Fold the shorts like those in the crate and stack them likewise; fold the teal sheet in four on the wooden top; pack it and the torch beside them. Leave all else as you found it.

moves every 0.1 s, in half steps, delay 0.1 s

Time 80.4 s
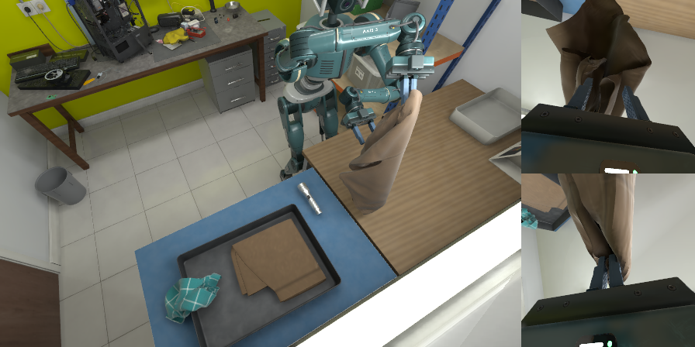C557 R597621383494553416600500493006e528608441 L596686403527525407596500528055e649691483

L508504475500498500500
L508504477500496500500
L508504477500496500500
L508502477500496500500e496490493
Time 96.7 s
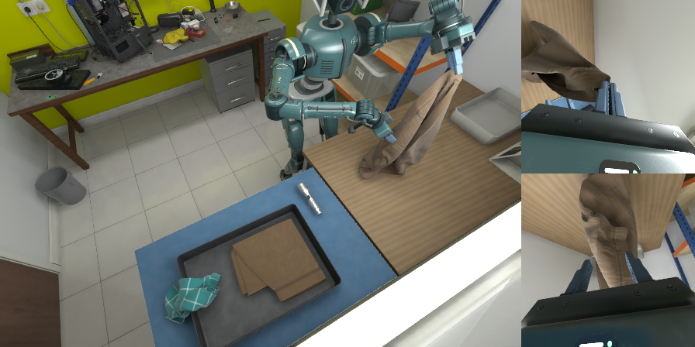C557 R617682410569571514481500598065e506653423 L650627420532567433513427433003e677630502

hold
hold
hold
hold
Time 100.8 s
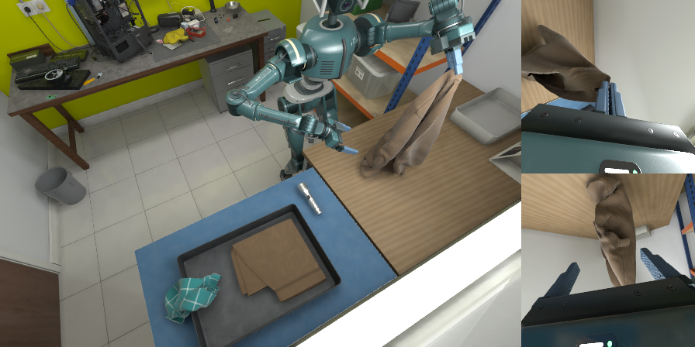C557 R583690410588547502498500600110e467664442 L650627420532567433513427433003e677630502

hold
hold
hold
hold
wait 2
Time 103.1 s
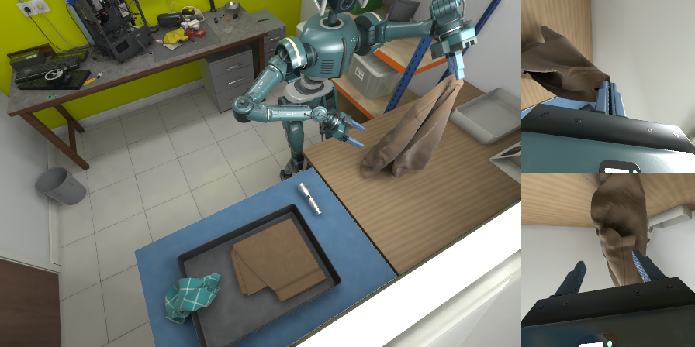C557 R598695417587539469532502595083e474671438 L648627413532567433513427433003e673628498

R530508512498526492500 L496498485
R531508514498526492495 L494498485
R529508517496524493500 L494498485
R531508516496524493494 L496498485
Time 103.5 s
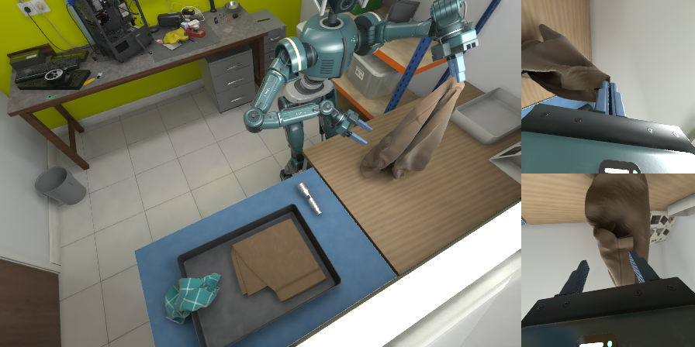C557 R604697420581534452550501587072e485685435 L647626410532567433513427433003e671628496

R531510514496524493500e571554495 L496498485
R525508514496522495500 L496498486
R513504509
hold
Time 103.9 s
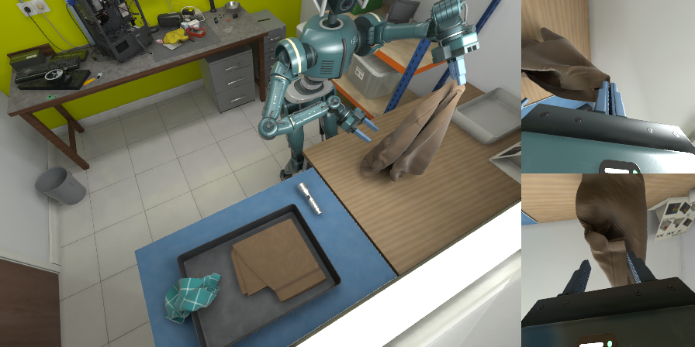C557 R611699423573528438564500577066e499696434 L646626407532567433513427433003e668628494

R500500500500500500500
hold
hold
hold
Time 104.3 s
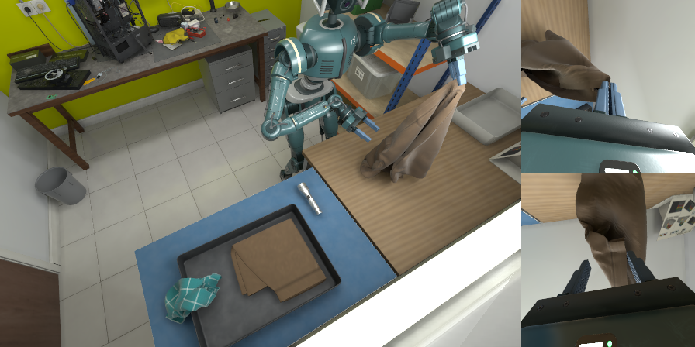C557 R611699424572528437566500576066e501697434 L646626406532567433513427433003e668628494

hold
hold
hold
hold
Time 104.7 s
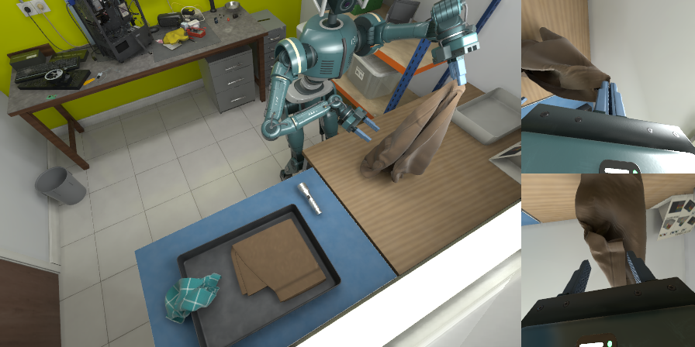C557 R611699424573528437565500576066e501697434 L646626406532567433513427433003e668628494

hold
hold
hold
hold
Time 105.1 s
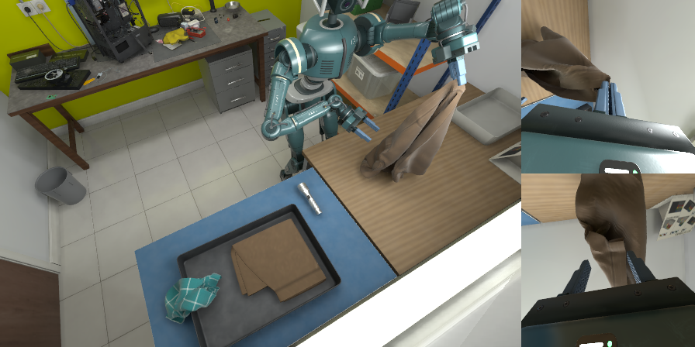C557 R611699424573528437565500576066e501697434 L646626406532567433513427433003e668628494

hold
hold
hold
hold
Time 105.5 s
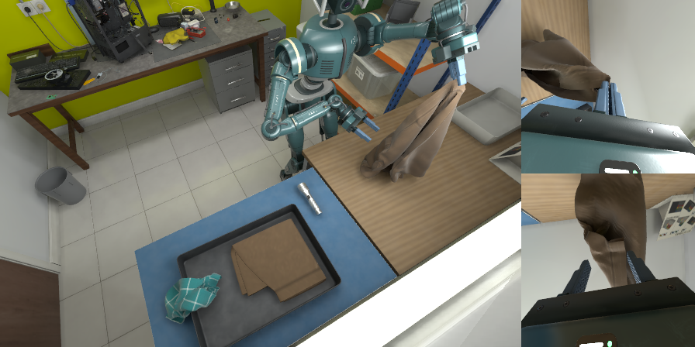C557 R611699424573528437565500576066e501697434 L646626406532567433513427433003e668628494

hold
hold
hold
hold
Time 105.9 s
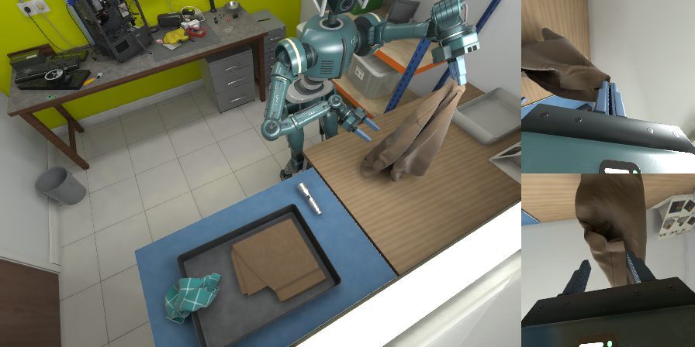C557 R611699424573528437565500576066e501697434 L646626406532567433513427433003e668628494

hold
hold
hold
hold
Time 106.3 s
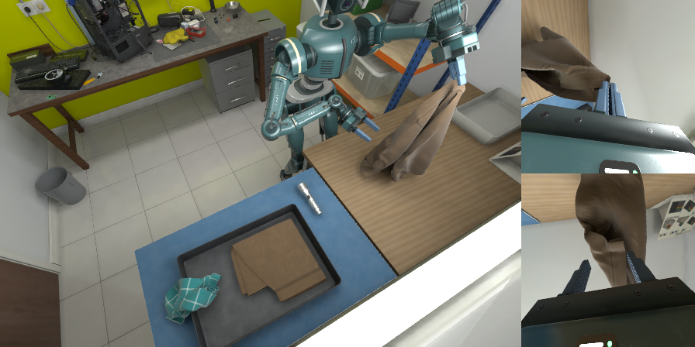C557 R611699424573528437565500576066e501697434 L646626406532567433513427433003e668628494

hold
hold
hold
hold
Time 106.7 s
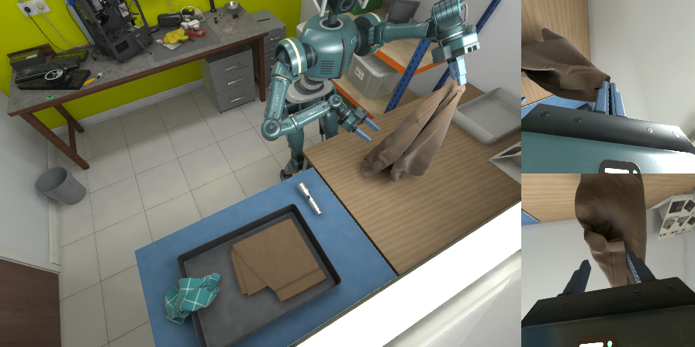C557 R611699424573528437565500576066e501697434 L646626406532567433513427433003e668628494

hold
hold
hold
R500502500512500491500
R502504499524500481500
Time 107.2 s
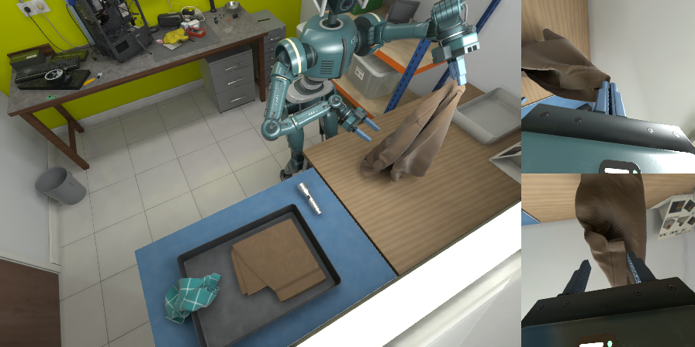C557 R611699424573528437565500576066e501697434 L646626406532567433513427433003e668628494

R504504499527498478500
R504504499527498478500
R504504499527500478500
R504504499527500478500e486508510
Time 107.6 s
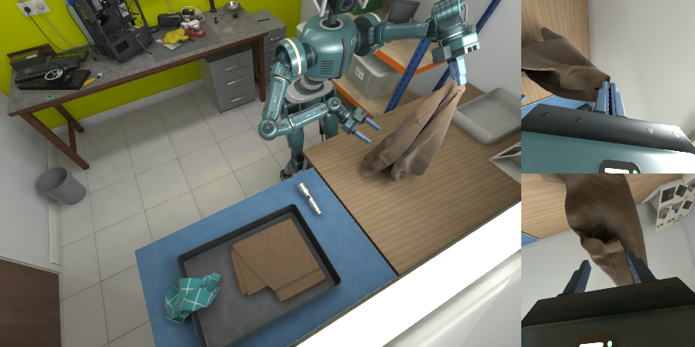C557 R612700423577528443563477574066e497699437 L646626406532567433513427433003e668628494

R504504499527498478500
R504504499527498478500
R504504499527500478500
R504502499525500479500
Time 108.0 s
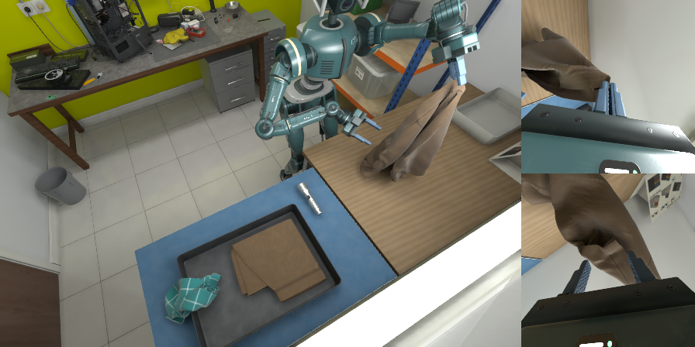C557 R613701423582526449556452567066e494701439 L646626406532567433513427433003e668628494

R504502499527500478500
R504504499527498478500
R504504501527498478500
R502502499527500478500e492512517
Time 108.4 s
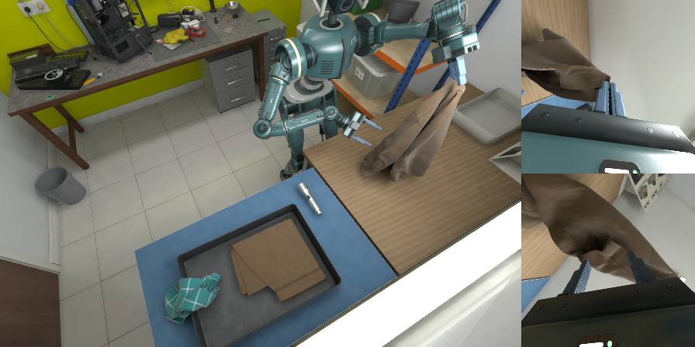C557 R614701423586522455546431556066e492705443 L646626406532567433513427433003e668628494

R504500499527500478500
R504502499525498479500
R504504499527498478500
R502502499527500478500
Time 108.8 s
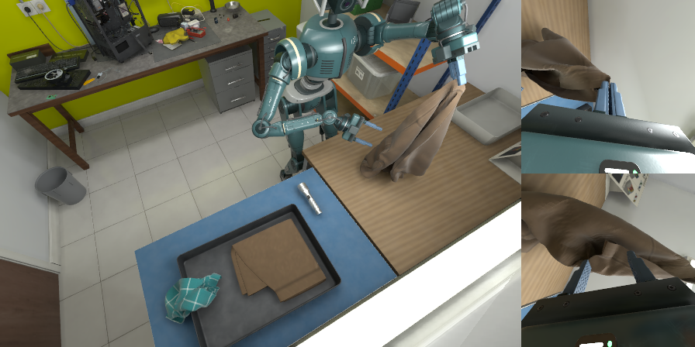C557 R614702423590516459533415540066e491708447 L646626406532567433513427433003e668628494

R504502499527500478500
R503502497527500478500
R503500497527500478500
R503500497525498479497
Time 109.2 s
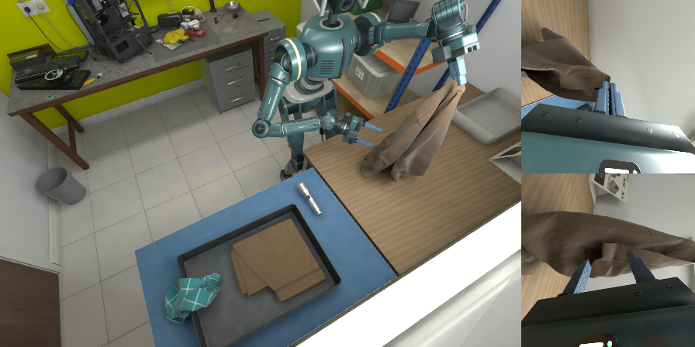C557 R615703422592509463518404521066e491713452 L646626406532567433513427433003e668628494

R504500499527498478500
R501502498525500479500
R500502500515500488500
R500500500
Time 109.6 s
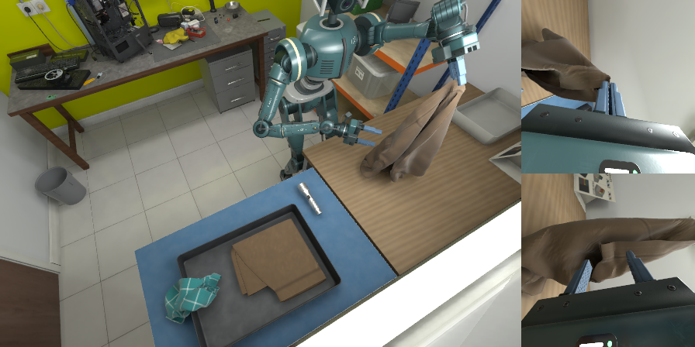C557 R616703421593501464502400502063e492718458 L646626406532567433513427433003e668628494

hold
hold
R512502497
R523502494500500500497
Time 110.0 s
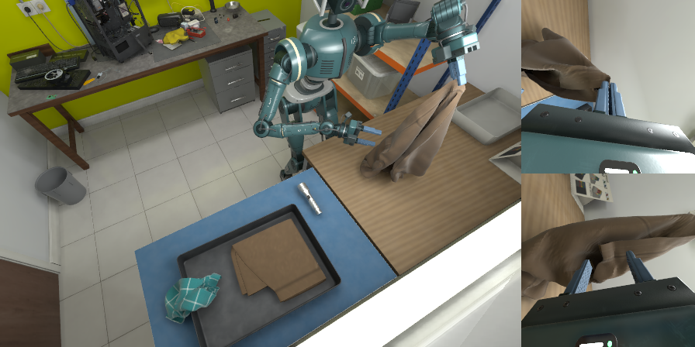C557 R616703421594501465501400500063e492718458 L646626406532567433513427433003e668628494

R527502493
R526502491500500500496
R526502491
R526502491
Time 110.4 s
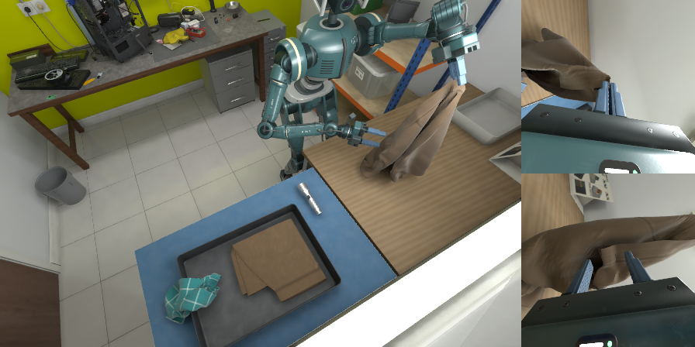C557 R621703420594501465501400500059e497720456 L646626406532567433513427433003e668628494

R525502493
R525504491500500500497e524500489
R526502491e524500489
R525502493e523500492
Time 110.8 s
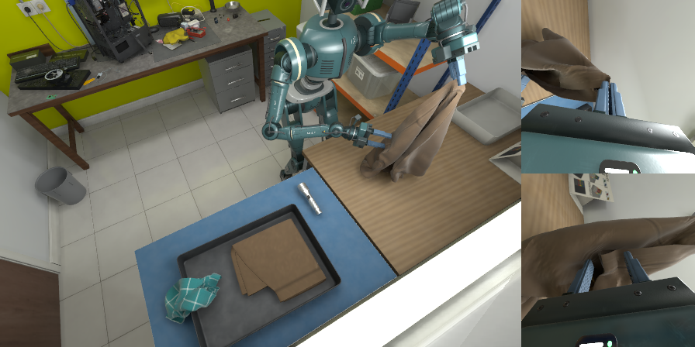C557 R627704418594501465501400500056e503720454 L646626406532567433513427433003e668628494

R515500496e515500496
R504500499e504500499
hold
hold
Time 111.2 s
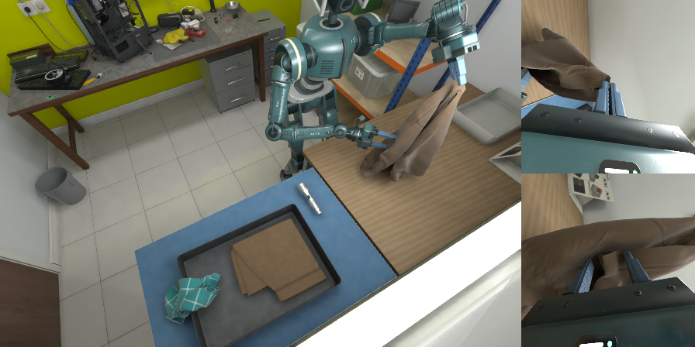C557 R630704417594501465501400500056e506720453 L646626406532567433513427433003e668628494

hold
hold
hold
hold
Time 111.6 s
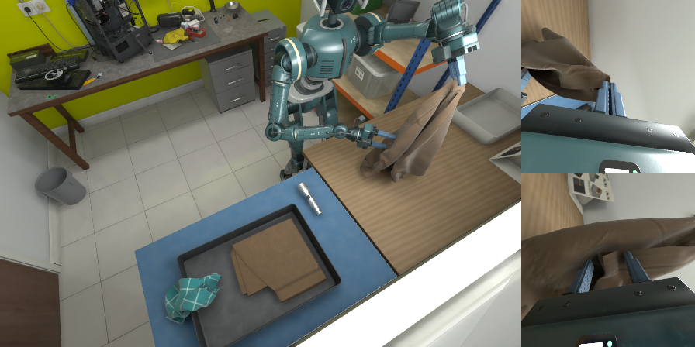C557 R630704417594501465501400500056e506720453 L646626406532567433513427433003e668628494

hold
R500500500500500500490
R500500500500500500490
R500500500500500500490
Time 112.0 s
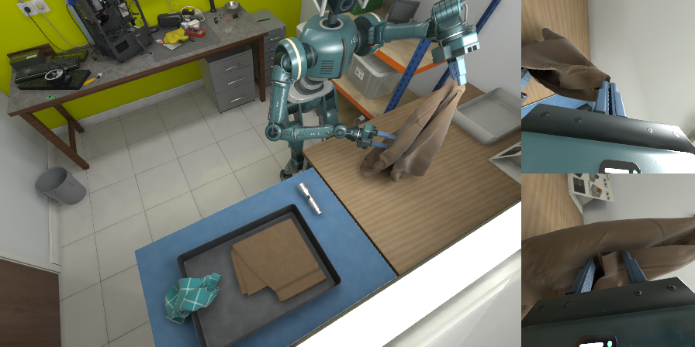C557 R630704417594501465501400500046e506720453 L646626406532567433513427433003e668628494

R500500500500500500488
hold
hold
R500500500500500500467
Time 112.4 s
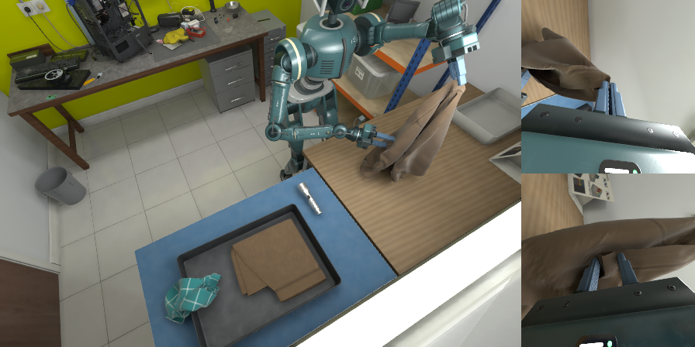C557 R630704417594501465501400500034e506720453 L646626406532567433513427433003e668628494

hold
hold
hold
hold
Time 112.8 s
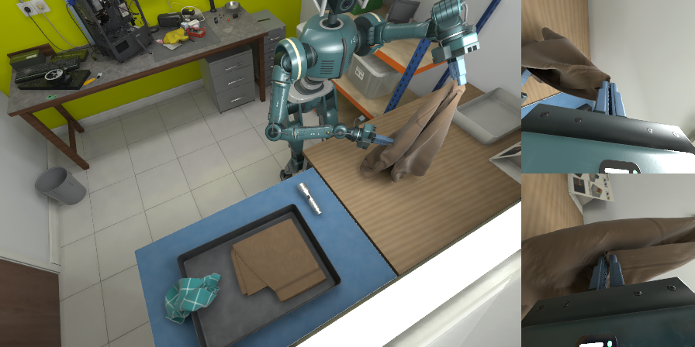C557 R630704417594501465501400500004e506720453 L646626406532567433513427433003e668628494

hold
hold
hold
hold
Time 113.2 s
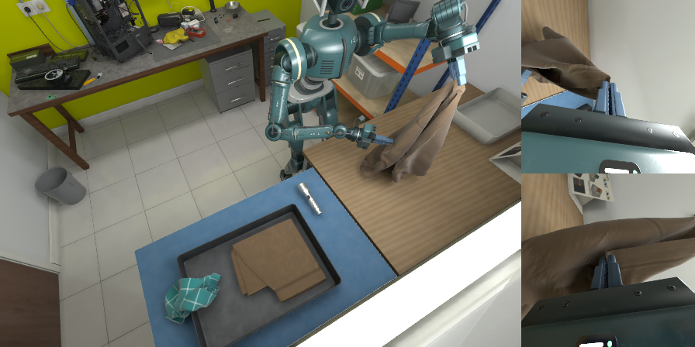C557 R630704417594501465501400500003e506720453 L646626406532567433513427433003e668628494

hold
hold
hold
hold
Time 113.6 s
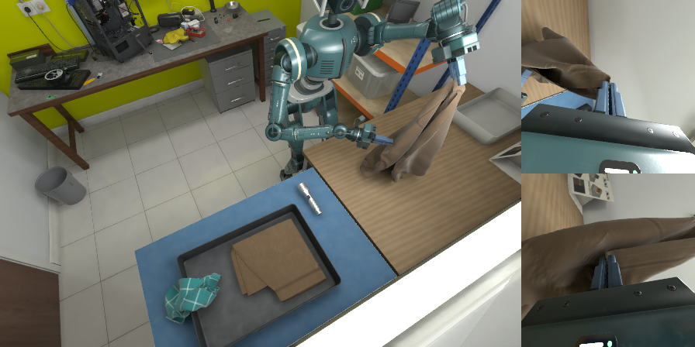C557 R630704417594501465501400500003e506720453 L646626406532567433513427433003e668628494

hold
hold
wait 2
Re507516519
Re515526531
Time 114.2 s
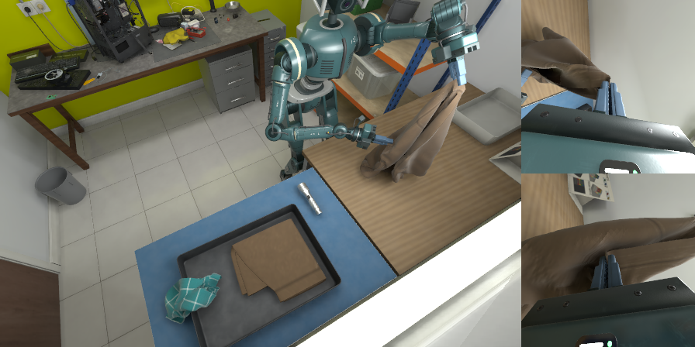C557 R630704417594501465501400500003e506720453 L646626406532567433513427433003e668628494

Re518526535
Re518524535
R500500500e520524536
Re523524539
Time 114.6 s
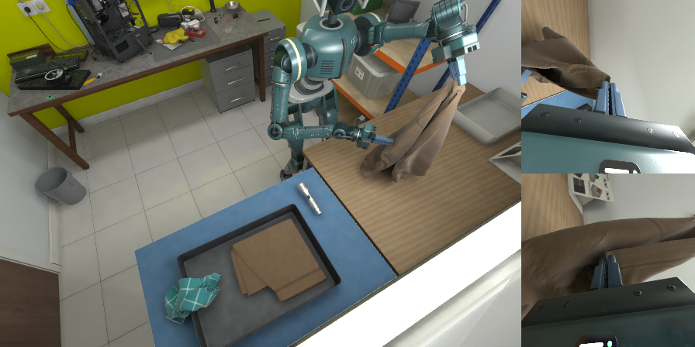C557 R630704417594501465501400500003e510725460 L646626406532567433513427433003e668628494

R495496497499500502500e516516527 L501500502
R478490489494494510500e484490486 L508504508501500502500
R464484483492490515500e454464446 L514508513501498504500
R459480480490488517500e439444430 L516510514501498504500
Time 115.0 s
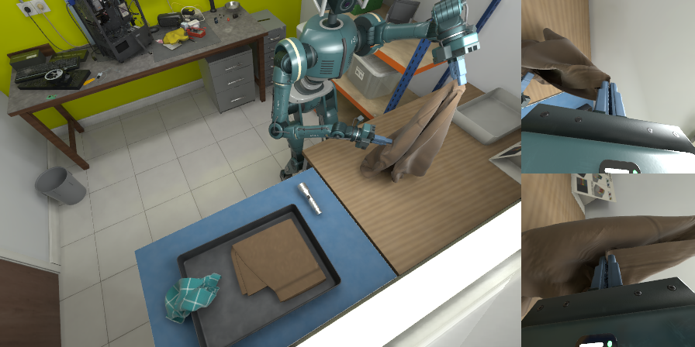C557 R627703415594504467505400502003e511728464 L647627408531568433514427433003e669628495

R461482480491486519500e442436431 L518512514503496503500
R461480478489486520500e443430437 L518510514503496503500
R459480478489488520500 L516510512503498503500
R461474478490490517500 L514508513503498503500
